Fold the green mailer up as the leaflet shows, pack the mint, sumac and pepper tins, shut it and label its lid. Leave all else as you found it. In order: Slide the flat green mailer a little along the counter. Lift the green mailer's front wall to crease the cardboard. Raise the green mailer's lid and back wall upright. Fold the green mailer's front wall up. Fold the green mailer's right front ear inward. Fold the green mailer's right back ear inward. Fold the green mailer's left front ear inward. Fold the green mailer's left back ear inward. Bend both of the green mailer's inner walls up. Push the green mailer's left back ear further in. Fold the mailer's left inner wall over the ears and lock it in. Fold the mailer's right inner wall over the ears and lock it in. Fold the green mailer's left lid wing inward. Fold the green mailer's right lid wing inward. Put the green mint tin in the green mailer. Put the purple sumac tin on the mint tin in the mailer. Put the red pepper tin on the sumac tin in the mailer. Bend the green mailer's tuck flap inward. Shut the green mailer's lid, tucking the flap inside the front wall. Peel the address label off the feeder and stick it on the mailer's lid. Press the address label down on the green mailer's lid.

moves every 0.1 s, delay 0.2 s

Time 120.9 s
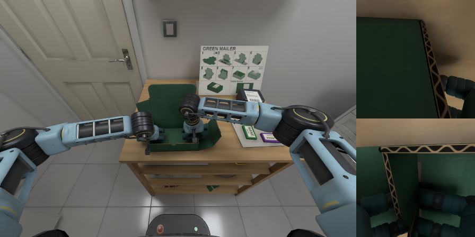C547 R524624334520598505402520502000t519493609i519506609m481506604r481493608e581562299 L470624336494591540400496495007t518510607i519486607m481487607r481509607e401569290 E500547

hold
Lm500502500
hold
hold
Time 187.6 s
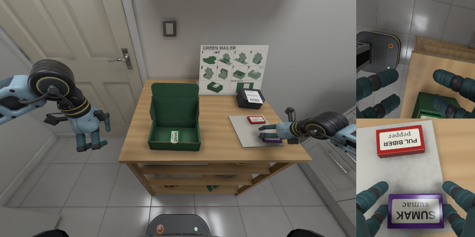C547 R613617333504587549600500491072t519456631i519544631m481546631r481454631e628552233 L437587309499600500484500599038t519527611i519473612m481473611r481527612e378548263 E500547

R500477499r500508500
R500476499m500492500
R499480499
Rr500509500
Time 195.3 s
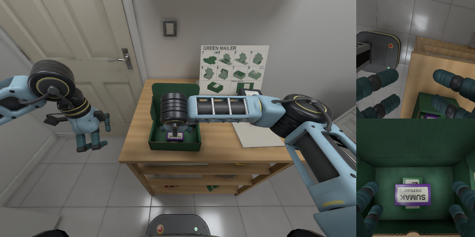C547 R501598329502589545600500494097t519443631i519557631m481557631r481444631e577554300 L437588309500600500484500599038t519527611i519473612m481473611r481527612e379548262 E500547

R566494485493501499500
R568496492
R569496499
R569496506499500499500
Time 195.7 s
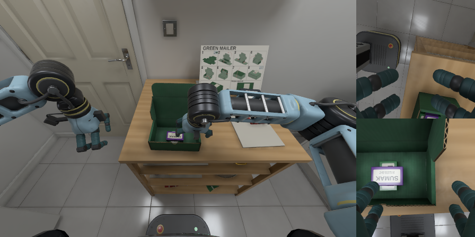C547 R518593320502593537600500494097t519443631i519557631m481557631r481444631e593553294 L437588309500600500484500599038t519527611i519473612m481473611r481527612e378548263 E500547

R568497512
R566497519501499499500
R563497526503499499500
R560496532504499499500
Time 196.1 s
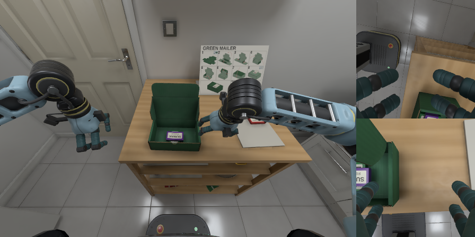C547 R540592321502594535600500494097t519443631i519557631m481557631r481444631e611554279 L437588309500600500484500599038t519527611i519473612m481473611r481527612e378548263 E500547

R559497535505498499500
R559497536505498499500
R559496536505498500500
R559496537505498500500
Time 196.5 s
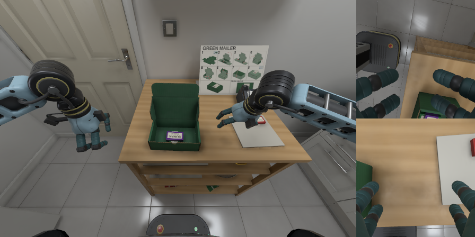C547 R560591331501593538600500496097t519443631i519557631m481557631r481444631e620554265 L437588309500600500484500599038t519527611i519473612m481473611r481527612e378548263 E500547

R558496537505499500500
R558496537506499499500
R558496537506498499500
R558496536506498499500e501498500
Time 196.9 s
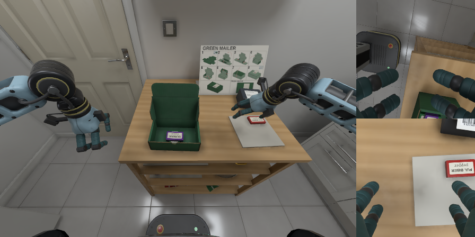C547 R580590343500591542600501499097t519443631i519557631m481557631r481444631e623554258 L437587309500600500484500599038t519527611i519473612m481473611r481527612e378548263 E500547

R558496536506498500500e499498503
R550506531505499500500
R536523523504499499500
R521530514
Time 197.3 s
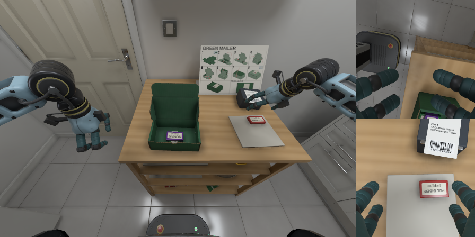C547 R599589355499588547600501501097t519443631i519557631m481557631r481444631e623554257 L437588309500600500484500599038t519527611i519473612m481473611r481527612e378548263 E500547

R510523506502500499500
hold
R500503500
hold
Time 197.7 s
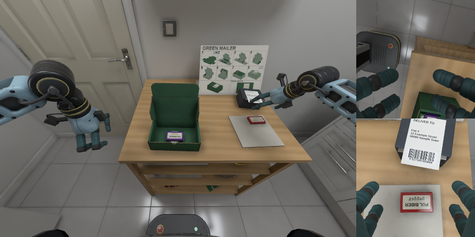C547 R609597361499587549600500502097t519443631i519557631m481557631r481444631e623555258 L437588309499600500484500599038t519527611i519473612m481473611r481527612e378548262 E500547

hold
hold
hold
R498499499
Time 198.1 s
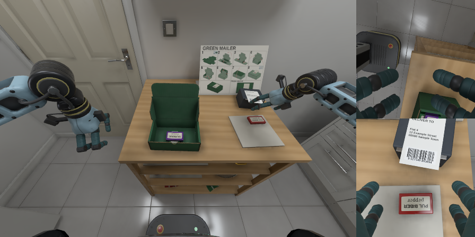C547 R609598361499587550600500502097t519443631i519557631m481557631r481444631e623556258 L437588309499600500484500599038t519527611i519473612m481473611r481527612e378548263 E500547

hold
hold
hold
hold
R499509499
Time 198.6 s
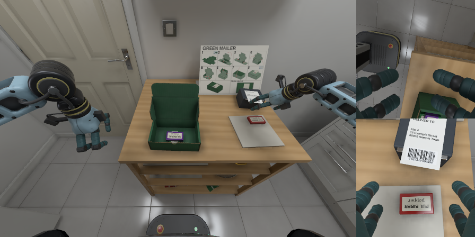C547 R608598361499587550600500502097t519443631i519557631m481557631r481444631e623556259 L437588309499600500484500599038t519527611i519473612m481473611r481527612e378548263 E500547

R499518499
R500525499500499500500
R500527499
R500528499
R500527499
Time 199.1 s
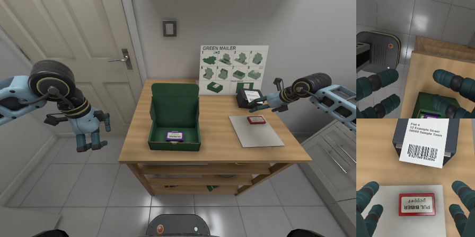C547 R608602361499587550600500502097t519443631i519557631m481557631r481444631e623557258 L437588309499600500484500599038t519527611i519473612m481473611r481527612e378548263 E500547

R500525498
R500521499
R500519499
R500517499
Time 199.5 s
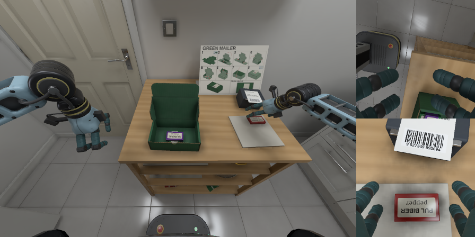C547 R608611361499587550600500503097t519443631i519557631m481557631r481444631e623559259 L437588309499600500484500599038t519527611i519473612m481473611r481527612e378548263 E500547

R499512499
hold
hold
hold
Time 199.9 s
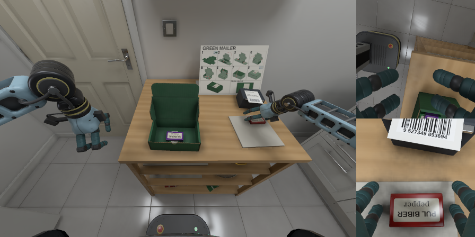C547 R608617361499587550600500503097t519443631i519557631m481557631r481444631e622560259 L437588309499600500484500599038t519527611i519473612m481473611r481527612e378548263 E500547

hold
Rt500511500i500488500m500488500r500511500
R500499499
Rt500511500i500489500m500489500r500511500
Rt500505500i500491500m500491500r500508500
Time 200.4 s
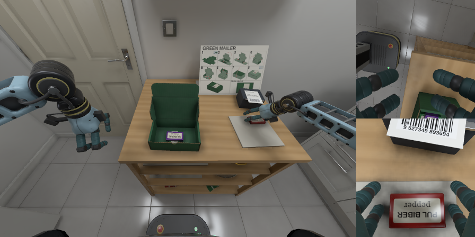C547 R608618361499587550600500503087t519449632i519552631m481552631r481448632e622560259 L437588309499600500484500599038t519527611i519473612m481473611r481527612e378548263 E500547

Rt500513500i500478499m500478499r500522499
Rt500521498i500467495m500465495r500534495
Rt500498500i500505500m500499500r500502500
Rt500490500m500499500r500502500
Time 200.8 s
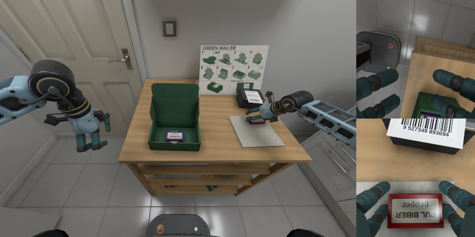C547 R608618361499587550600500503056t519462632i519534631m481545631r481454631e622560259 L437588309499600500484500599038t519527611i519473612m481473611r481527612e378548263 E500547

hold
Rm500497500r500504500
hold
Rm500496500r500505500
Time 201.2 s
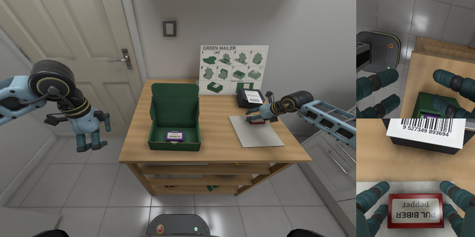C547 R608618361499587550600500503069t519457631i519542631m481547631r481453631e622560259 L437588309499600500484500599038t519527611i519473612m481473611r481527612e378548263 E500547

Rm500495500
Rr500506500
R500495499m500494501
R500488499
R500482499m500493501r500506500
R499478498m500493500r500507500
R499477498m500492500
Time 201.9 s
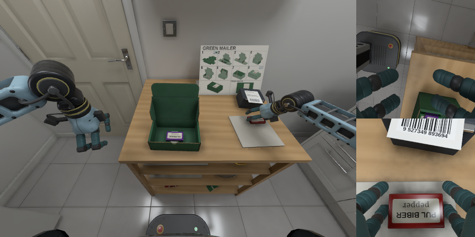C547 R608617361499587550600500503071t519456631i519544631m481547631r481454631e623560259 L437588309499600500484500599038t519527611i519473612m481473611r481527612e378548263 E500547

R499476499
R500480499m500492500r500508500
R500487499m500491500
hold
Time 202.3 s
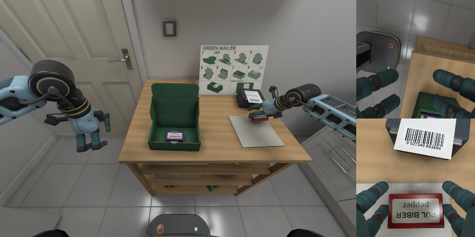C547 R608610361499587550600500503071t519456631i519544631m481546631r481454631e623558258 L437588309499600500484500599038t519527611i519473612m481473611r481527612e378548263 E500547

Rr500509500
Rm500490500
Rm500490499r500510499
R500495499
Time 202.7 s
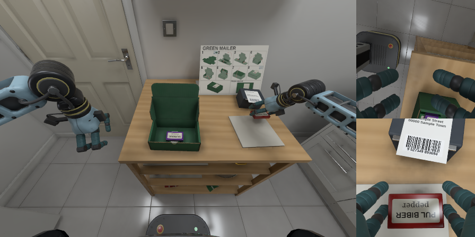C547 R608607361499587550600500503071t519456631i519544631m481546631r481454631e623558258 L437588309499600500484500599038t519527611i519473612m481473611r481527612e378548263 E500547

R500477499m500489500
R497460497m500489500r500511500
R483459489499500500500
R468471478498501500500
R454484470497502500500m500488500r500512501
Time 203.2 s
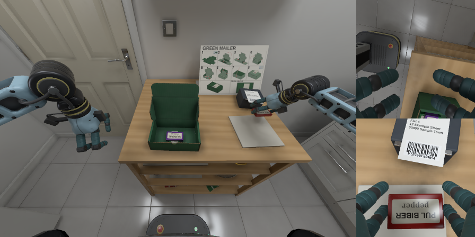C547 R608601361499587550600500503071t519456631i519544631m481546631r481454630e623557258 L437588309499600500484500599038t519527611i519473612m481473611r481527612e378548263 E500547

R447492465496502500500
R444496462495502500500r500513501e501496500
R443498461495502500500m500487500e499495504
R443499461494502500500
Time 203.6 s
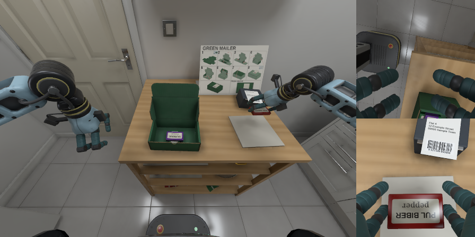C547 R596594354500588548600500501072t519456631i519544631m481546631r481454631e624555256 L437588309499600500484500599038t519527611i519473612m481473611r481527612e378548263 E500547

R442499461494502500500r500514500
R442499461494502501500m500486500
R442499461495502501500
R442499461495502501500
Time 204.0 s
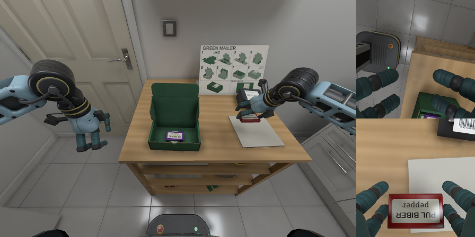C547 R577593342501590543600500499072t519456631i519544631m481546631r481454631e623554258 L437587309499600500484500599038t519527611i519473612m481473611r481527612e378548263 E500547

R442498461495502500500r500515500
R442499462495502500500m500485501
R441499465495502500500
R438501472m500484500r500515499
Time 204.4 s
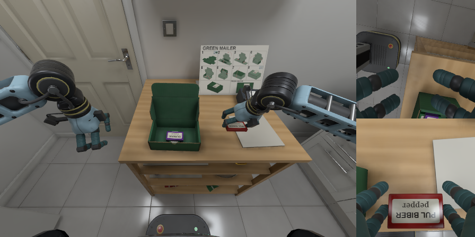C547 R558592330501592538600500496072t519456631i519544631m481546631r481454631e620554266 L437587309499600500484500599038t519527611i519473612m481473611r481527612e378548263 E500547

R436502480r500516499e455498549
R434502487
R433503492501500501500m500483499
R432503497502499501500r500516499
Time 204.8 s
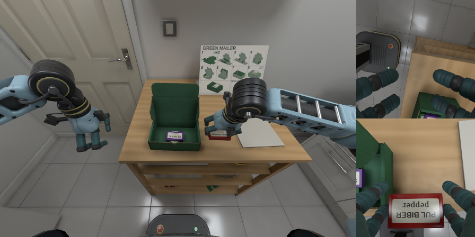C547 R538593321502594535600500494072t519456631i519544631m481546631r481455631e609554281 L437587309499600500484500599038t519527611i519473612m481473611r481527612e378548263 E500547

R433503503504499501500
R437505513506499501500m500483499r500517499
R443509524510500501500
R455518533512500501500m500482499r500518499
